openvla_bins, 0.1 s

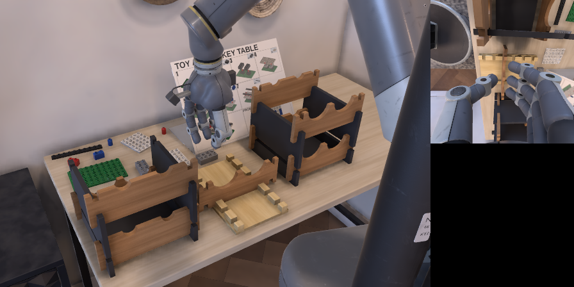R -8 -19 1007, 3 78 62, -51 -52 68, 17, tips 0 -21 176, 30 19 179, 0 19 178, -30 19 178. Camera 797, 0 -83 -56

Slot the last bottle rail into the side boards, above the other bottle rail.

138 133 143 132 134 123 28 128 128 128 128 128 128 128 128 128 128 128 128
